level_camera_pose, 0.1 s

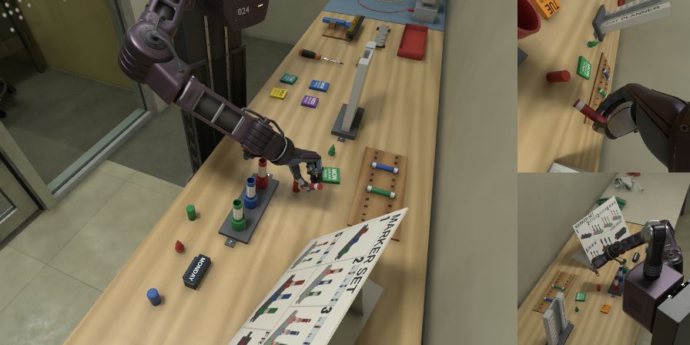R 140 589 518, 40 81 -43, 75 -2 66, 11, tips 13 28 104, 20 51 106, 5 51 105, -9 36 47, -18 35 43. Base. Camera 695, 1 73 69, 100 -2 0
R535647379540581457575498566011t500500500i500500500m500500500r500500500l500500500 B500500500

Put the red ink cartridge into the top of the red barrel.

R533643381547568444577499564000t502512496i499494498m500495498r500499500
